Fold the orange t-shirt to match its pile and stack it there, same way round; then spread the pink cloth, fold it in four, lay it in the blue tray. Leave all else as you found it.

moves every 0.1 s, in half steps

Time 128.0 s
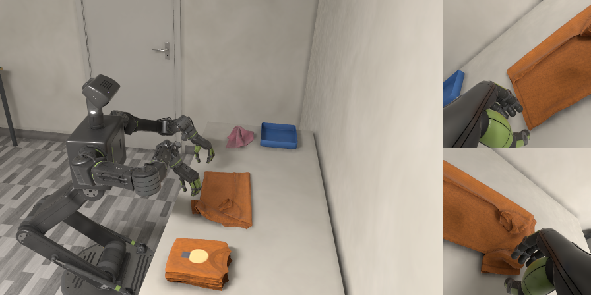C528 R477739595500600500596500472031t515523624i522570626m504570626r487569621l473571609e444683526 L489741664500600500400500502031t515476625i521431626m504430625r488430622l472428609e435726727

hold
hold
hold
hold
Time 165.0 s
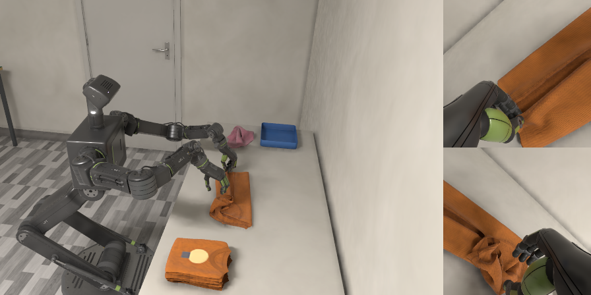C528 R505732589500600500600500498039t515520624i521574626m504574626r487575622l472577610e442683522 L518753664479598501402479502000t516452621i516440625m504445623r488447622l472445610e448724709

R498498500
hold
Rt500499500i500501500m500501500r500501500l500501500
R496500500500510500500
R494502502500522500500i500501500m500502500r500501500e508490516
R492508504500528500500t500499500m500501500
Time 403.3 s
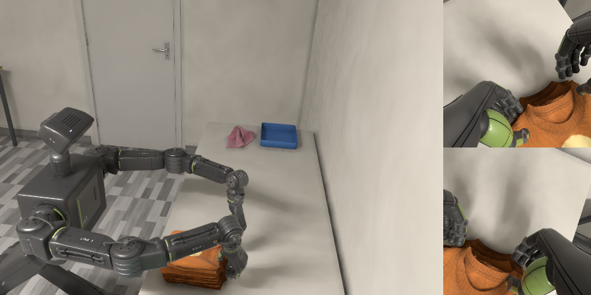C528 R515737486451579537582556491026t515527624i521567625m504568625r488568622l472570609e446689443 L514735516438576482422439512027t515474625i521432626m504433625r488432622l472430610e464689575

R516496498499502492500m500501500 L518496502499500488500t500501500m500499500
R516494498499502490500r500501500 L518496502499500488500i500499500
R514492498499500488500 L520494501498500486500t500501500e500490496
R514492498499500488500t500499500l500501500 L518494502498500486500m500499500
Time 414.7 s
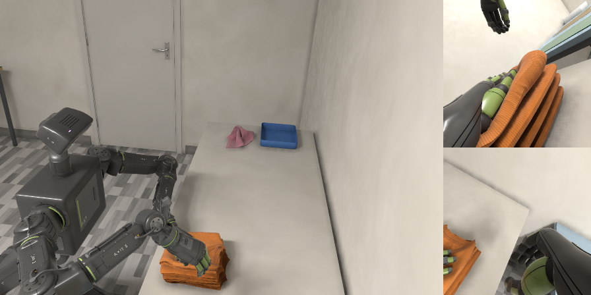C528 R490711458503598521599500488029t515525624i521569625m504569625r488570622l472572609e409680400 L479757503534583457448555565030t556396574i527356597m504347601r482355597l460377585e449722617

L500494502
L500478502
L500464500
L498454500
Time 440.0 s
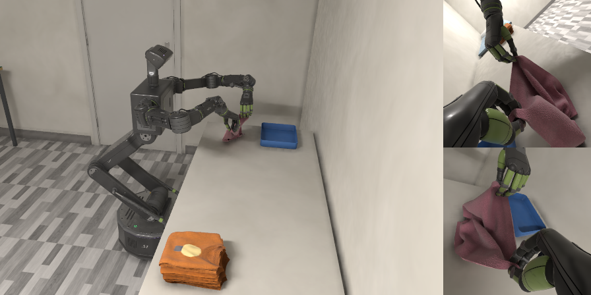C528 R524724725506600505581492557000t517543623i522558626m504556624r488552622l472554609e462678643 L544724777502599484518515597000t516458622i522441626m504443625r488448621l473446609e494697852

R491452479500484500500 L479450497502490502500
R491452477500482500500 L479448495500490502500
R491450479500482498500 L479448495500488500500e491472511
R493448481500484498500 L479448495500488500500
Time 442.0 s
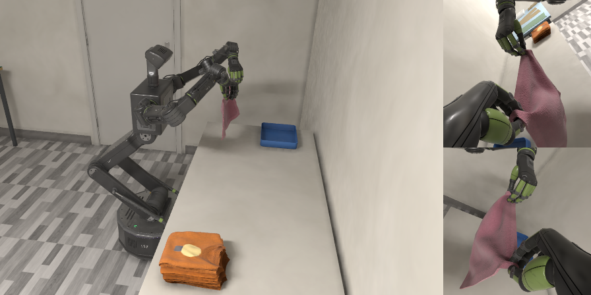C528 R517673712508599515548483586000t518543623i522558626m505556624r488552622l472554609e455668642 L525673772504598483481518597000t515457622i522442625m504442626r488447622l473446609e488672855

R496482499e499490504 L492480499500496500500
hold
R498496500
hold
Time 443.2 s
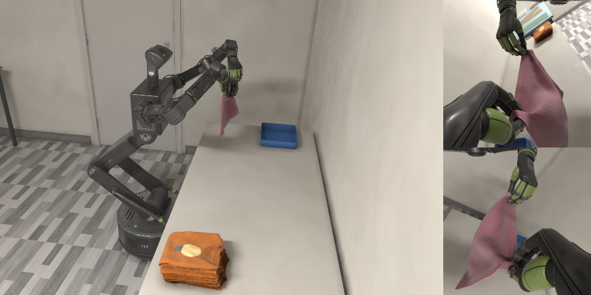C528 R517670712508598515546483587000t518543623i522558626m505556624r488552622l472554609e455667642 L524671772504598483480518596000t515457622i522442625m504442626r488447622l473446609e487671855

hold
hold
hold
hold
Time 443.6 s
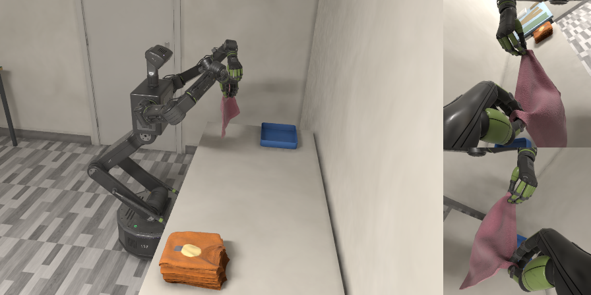C528 R517671712508598515546483587000t518543623i522558626m505556624r488552622l472554609e455667642 L524671772504598483480518596000t515457622i522442625m504442626r488447622l473446609e487671855

hold
hold
hold
hold
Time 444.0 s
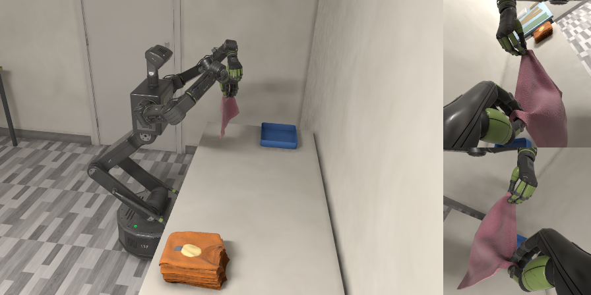C528 R517671712508598515546483587000t518543623i522558626m505556624r488552622l472554609e455667642 L524671772504598483480518596000t515457622i522442625m504442626r488447622l473446609e487671855

hold
hold
hold
hold
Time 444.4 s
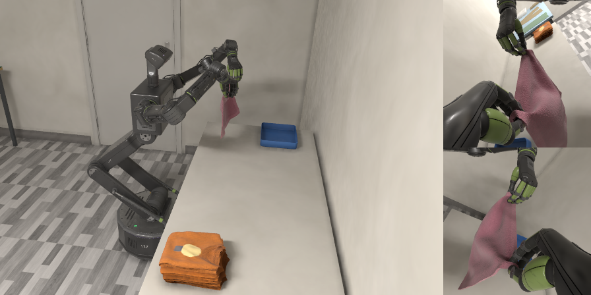C528 R517671712508598515546483587000t518543623i522558626m505556624r488552622l472554609e455667642 L524671772504598483480518596000t515457622i522442625m504442626r488447622l473446609e487671855

hold
hold
hold
hold
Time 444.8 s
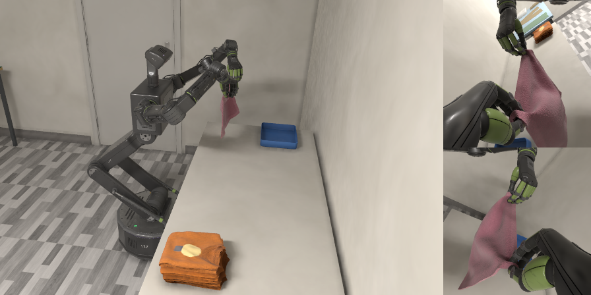C528 R517671712508598515546483587000t518543623i522558626m505556624r488552622l472554609e455667642 L524671772504598483480518596000t515457622i522442625m504442626r488447622l473446609e487671855

hold
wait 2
B500499500
B500492500
B500480500
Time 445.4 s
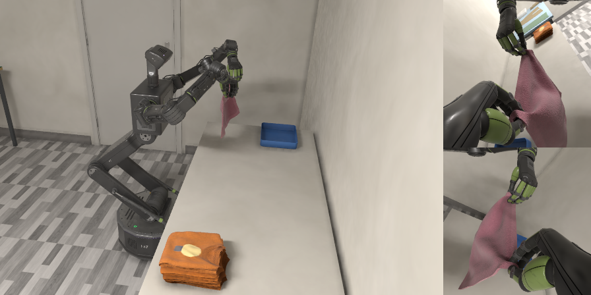C528 R516670712508599515546483587000t518543623i522558626m505556624r488552622l472554609e455667641 L524671771504598482480518596000t515457622i522442625m504442626r488447622l473446609e487671853

B500468500
B500457500
B500448500
B500443500
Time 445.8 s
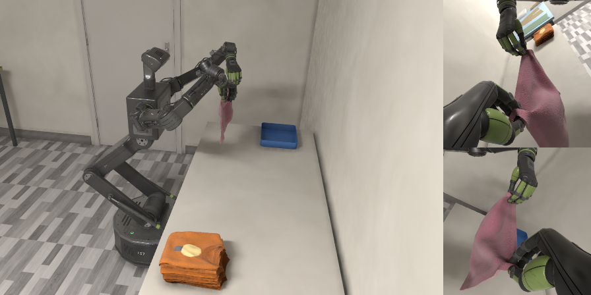C528 R514671693508599515546483587000t518543623i522558626m505556624r488552622l472554609e452667623 L522671753504598483480518596000t515457622i522442625m504442626r488447622l473446609e485670835

B501442500
B501444500
B500448500
B500455500
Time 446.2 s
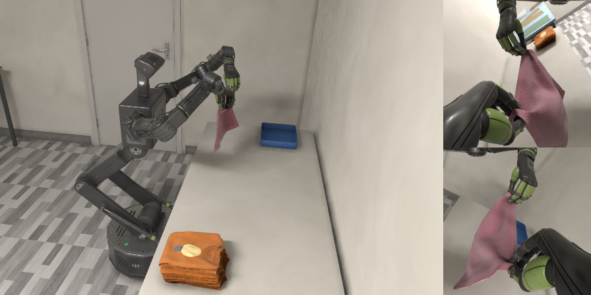C528 R511671671508598515546483587000t518543623i522558626m505556624r488552622l472554609e449667599 L519671730504598483480518596000t515457622i522442625m504442626r488447622l473446609e481671811

B500465500
B500477500
B500489500
hold
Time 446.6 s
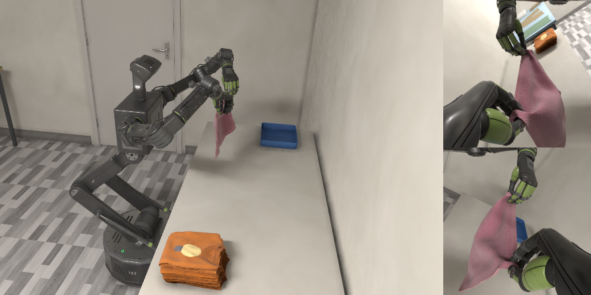C528 R509671657508598516546482587000t518543623i522558626m505556624r488552622l472554609e448667588 L517671716504598483480517596000t515457622i522442625m504442626r488447622l473446609e480671800

R499498506
hold
hold
hold
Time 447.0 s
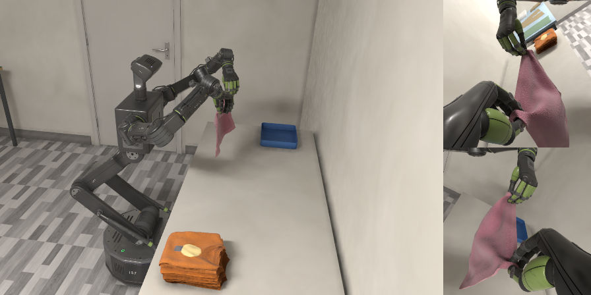C528 R509671658508599515546483587000t518543623i522558626m505556624r488552622l472554609e448667588 L517671718504598483480518596000t515457622i522442625m504442626r488447622l473446609e480671800

hold
hold
hold
hold
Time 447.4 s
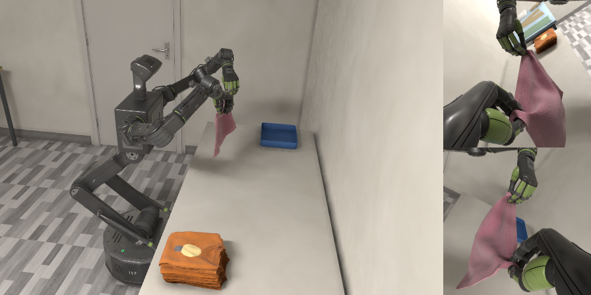C528 R509671658508598515546483587000t518543623i522558626m505556624r488552622l472554609e448667588 L517671717504598483480518596000t515457622i522442625m504442626r488447622l473446609e480671800

L498498500
hold
hold
R492502501 L490506501500494500500
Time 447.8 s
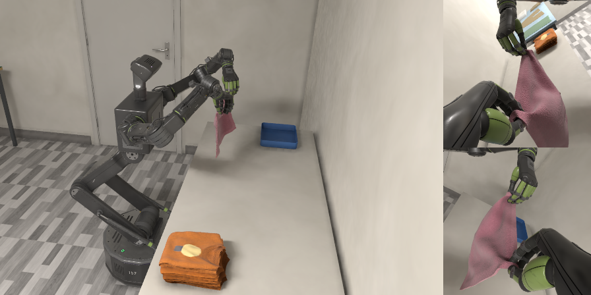C528 R509671658508598515546483587000t518543623i522558626m505556624r488552622l472554609e448667588 L517671717504598483480518596000t515457622i522442625m504442626r488447622l473446609e480671800

R484506502 L482514502502490502500
R480510503 L478518503502486502500
R478512503498500500500 L478518503502482502500
R478512503 L476522503502482502500
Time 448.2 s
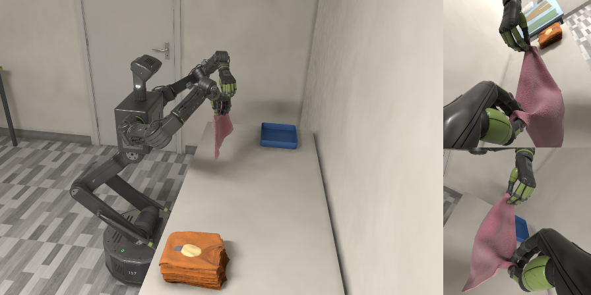C528 R506673658508599515546483587000t518543623i522558626m505556624r488552622l472554609e446668586 L513675717504599484469516594000t515457622i522442625m504443626r488447622l473446609e477672804

R478512503 L474524504502482502500l500501500
R476514503498500502500 L472526502502480502500
R474514504 L472526504504478501500
R474514504 L472526504504478501500
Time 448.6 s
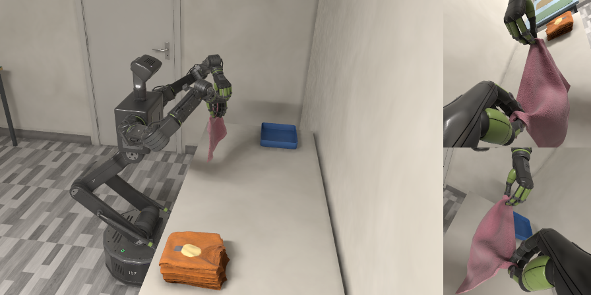C528 R501676659507599514546485587000t518543623i522558626m505556624r488552622l472554609e443670584 L508681718505599487456514589000t515457622i522442625m504442626r488447622l472447609e474672808

R474514504 L472526504504478501500
R474514504 L472526502504480501500
R476514501498500500500 L474524504502480502500
R478514501 L476522503502482502500r500502500
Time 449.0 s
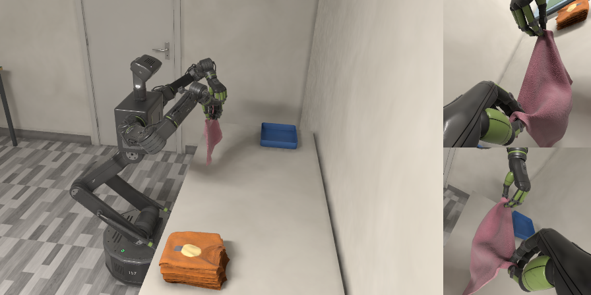C528 R496680660507599513546485587000t518543623i522558626m505556624r488552622l472554609e441672582 L502687718506599490442511581000t514457622i522442625m504442626r488447622l472447609e471672811

R480512503 L478522503504482501500e489490508
R482510502 L480520503504484501500
R484508500498500502500 L482516504502488502500
R490504499 L488510504502492502500
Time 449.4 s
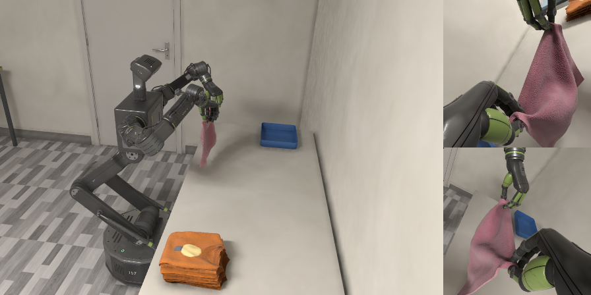C528 R493683661507599513546486587000t518543623i522558626m505556624r488552622l472554609e439673580 L498691719506600493434510575000t514457622i522442625m504442626r488447622l472447609e469670812

hold
hold
L498498502500500500500
hold
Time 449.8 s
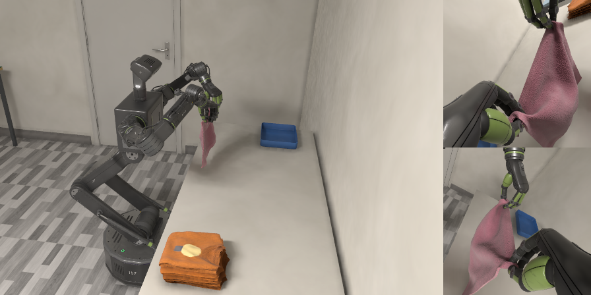C528 R492683661506599512546486588000t518543623i522558626m505556624r488552622l472554609e439673580 L498692719506600493432509573000t514457622i522442625m504442626r488448622l472447609e469670812

R498496498
hold
L500498502
hold
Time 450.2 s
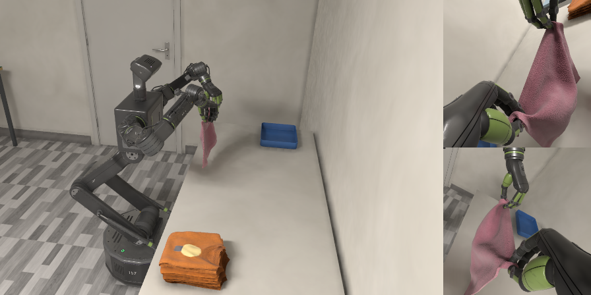C528 R492683661506599512546486588000t518543623i522558626m505556624r488552622l472554609e439673580 L498692719506600493432509573000t514457622i522442625m504442626r488448622l472447609e469670812

hold
hold
hold
hold
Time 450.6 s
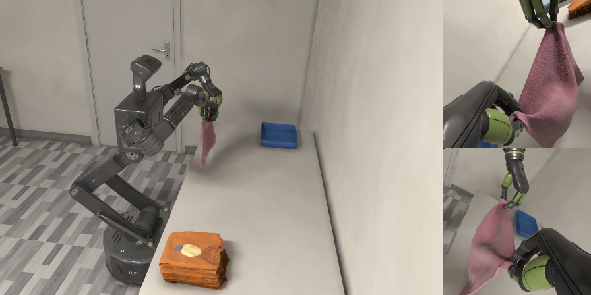C528 R492683661506599512546486588000t518543623i522558626m505556624r488552622l472554609e439673580 L498692719506600493432509573000t514457622i522442625m504442626r488448622l472447609e469670812

hold
hold
hold
hold
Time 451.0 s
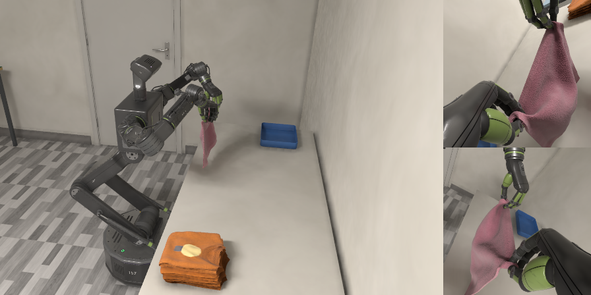C528 R492683661506599512546486588000t518543623i522558626m505556624r488552622l472554609e439673580 L498692719506600493432509573000t514457622i522442625m504442626r488448622l472447609e469670812

hold
hold
hold
hold
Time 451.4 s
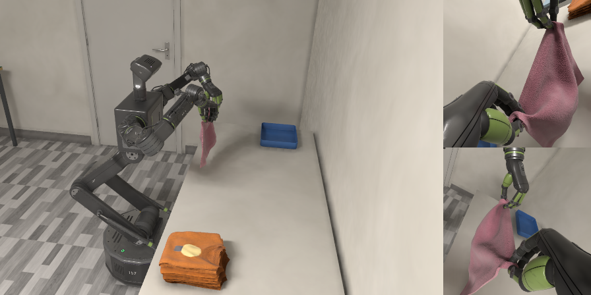C528 R492683661506599512546486588000t518543623i522558626m505556624r488552622l472554609e439673580 L498692719506600493432509573000t514457622i522442625m504442626r488448622l472447609e469670812

hold
hold
hold
hold
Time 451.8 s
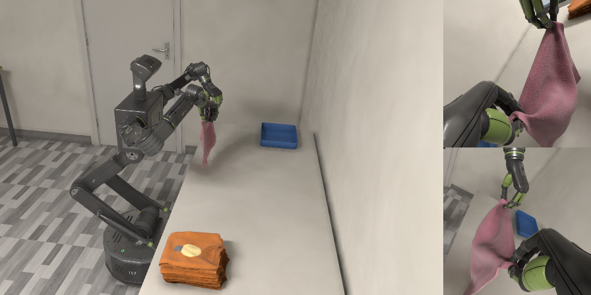C528 R492683661506599512546486588000t518543623i522558626m505556624r488552622l472554609e439673580 L498692719506600493432509573000t514457622i522442625m504442626r488448622l472447609e469670812

R500506500 L498508502
R498516500e491502495 L498518500
R498522500 L498524500
R498522500500502498500 L498526500502500500500
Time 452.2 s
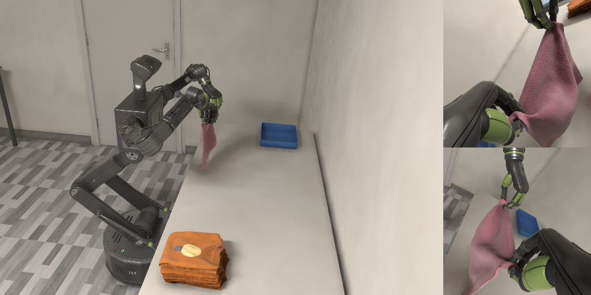C528 R492686661506599512546486587000t518543623i522558626m505556624r488552622l472554609e438674579 L498695719506600493432509573000t514457622i522442625m504442626r488448622l472447609e469672813

R500524500 L498526500
R500524500 L500524500
R500524500 L500522500i499511496
R502522500500500498500 L500522500
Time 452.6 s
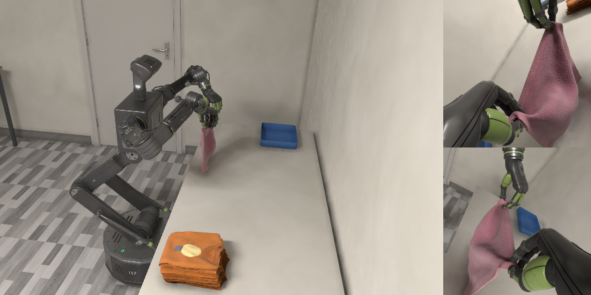C528 R492692661507599512547486587000t518543623i522558626m505556624r488552622l472554609e437676578 L498701719506600494432509573000t514457622i522442625m504442626r488448622l472447609e470674813

R506522499 L506520499500502500500
R514520498500500498500 L514520498500504500500
R522520497498500498500 L522518499
R528518496 L526516498500504500500
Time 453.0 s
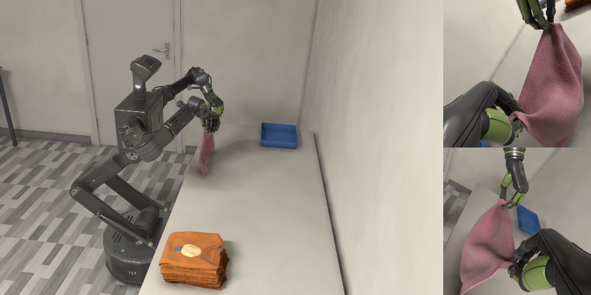C528 R494697661508599512547486587000t518543623i522558626m505556624r488552622l472554609e438678578 L500705718506600494434509574000t514457622i521442625m504442626r488448622l472447609e471677813

R532518496500500498500 L528514498
R531518494499500496500 L528516498502504500500
R531518494 L526516496502504498500e507504495
R528520496498502498500 L524516497e505502495
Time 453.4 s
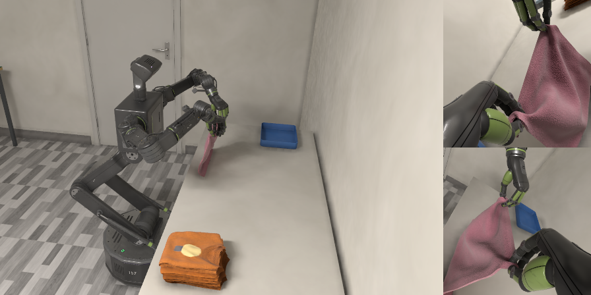C528 R502701660509599511547486587000t518543623i522558626m505556624r488552622l472554609e441680579 L506709717505600494436508576000t514457622i521442625m504442626r488448622l472447609e473679812

R526520496498502498500 L524516497500502498500
R525520494499500496500e506502503 L524518497502504498500
R527518494499500496500e509502505 L522516497501504496500
R526518496 L522516497501504496500
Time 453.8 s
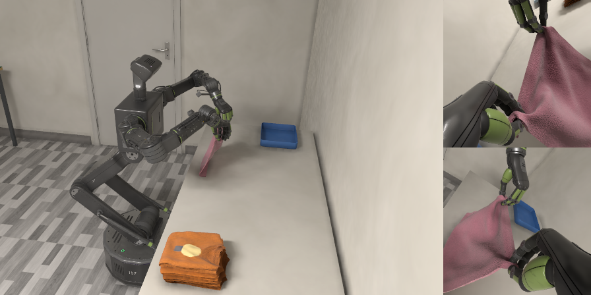C528 R509707658511599510547486587000t518543623i522558626m505556624r488552622l472554609e443681580 L513714716507600495438509578000t514457622i521442625m504442626r488448622l472447609e474680811

R524520497498500498500 L522516499502504498500
R526518496 L522516497502504498500
R526518496499502496500 L522514497502502498500
R524518497 L520514497502502498500
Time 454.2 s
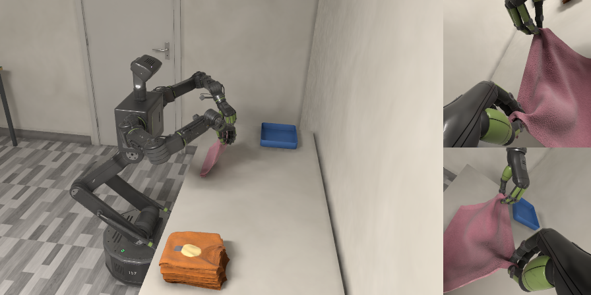C528 R515711658512599509547486587000t518543623i522558626m505556624r488552622l472554609e446683582 L517717716508600496441509580000t514457622i521442625m504442626r488448622l472447609e477682809

R523516495498500498500 L520514499502504498500
R524516497498500498500 L520514497502504498500
R524516497 L520514497502502498500
R522516497500500498500 L518514498502502498500
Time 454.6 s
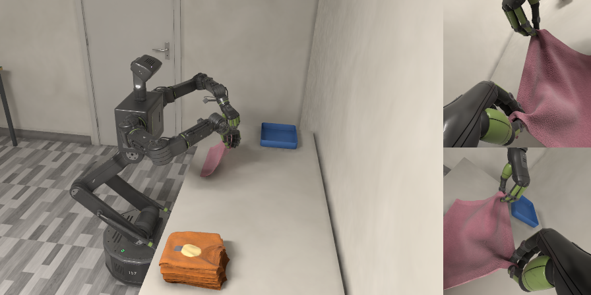C528 R520715657514599508547486587000t518543623i522558626m505556624r488552622l472554609e449685583 L522721715510599497443508582000t514457622i521442625m504442626r488448622l472447609e478684807

R522514495 L518512500502502498500
R520514495498500498500 L516510500502502498500
R518512498 L516510498500502498500
R518510498500502498500 L514510498500502498500
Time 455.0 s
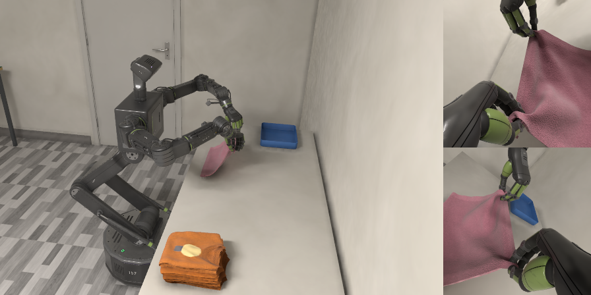C528 R525719656514599508547486587000t518543623i522558626m505556624r488552622l472554609e451687585 L527724715511599497444508583000t514457622i521442625m504442626r488448622l472447609e480686806

R516510498499502496500 L514508498502502498500
R514510496e505500503 L512506498502502498500
hold
R500498500
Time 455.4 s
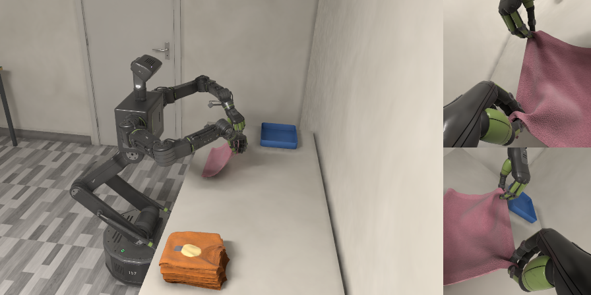C528 R529722656516598507547486587000t518543623i522558626m505556624r488552622l472554609e452687586 L530726714512599498446508584000t514457622i521442625m504442626r488448622l472447609e481686805

hold
hold
hold
R504504499 L504502501500502500500
R510508499 L510508501500504500500
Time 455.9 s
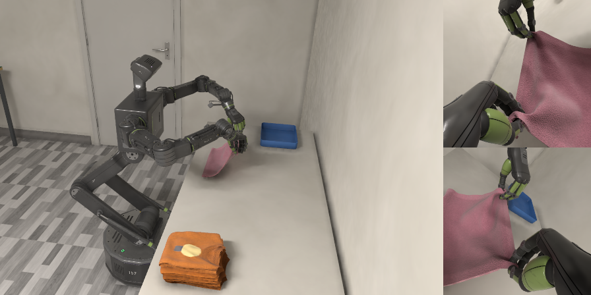C528 R529722656516598507547486587000t518543623i522558626m505556624r488552622l472554609e453688586 L530726714512599498446509584000t514457622i521442625m504442626r488448622l472447609e481687805

R516512498498498500500 L512512498500504500500
R516512498 L512512498500504498500
R516514498 L512512498500504498500
R516516498498500498500 L512512498500506500500
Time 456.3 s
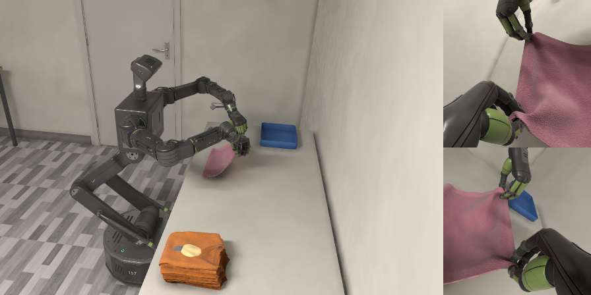C528 R533725655516599507546487588000t518543623i522558626m505556624r488552622l472554609e455689588 L533729714513599497449509585000t514457622i521442625m504442626r488448622l472447609e482689804

R518516498 L516512498500506500500
R520518497498498498500 L518514498500504498500
R520518497 L516514498500504498500e505502493
R520520497 L516514498502506500500
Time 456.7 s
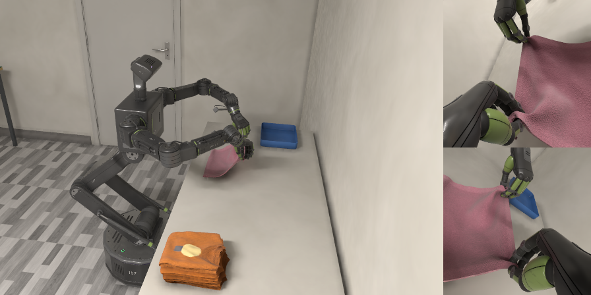C528 R538730655516599505545488588000t518543623i522558626m505556624r488552622l472554609e458692590 L537733713513599497453509588000t514457622i521442625m504442626r488449622l472447609e483690802

R520518497498500498500 L518514498502508500500
R520520497 L518518498500506500500
R522522499498498500500 L518516498500506498500
R522522497498498500500 L518516498500506498500
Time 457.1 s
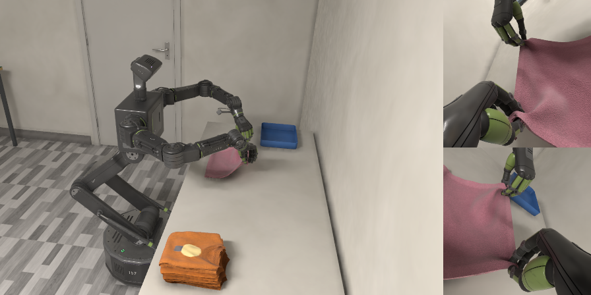C528 R543735654516599504545489589000t518543623i522558626m505556624r488552622l472554609e461694593 L542737712513599497457509590000t515457622i522442625m504443626r488449622l472447609e485692799

R522520497498498498500 L520516497500506498500
R522522497 L520516497500506498500
R522522499498498498500 L518516498500508500500
R520522497498498500500e519506522 L518516498502508498500
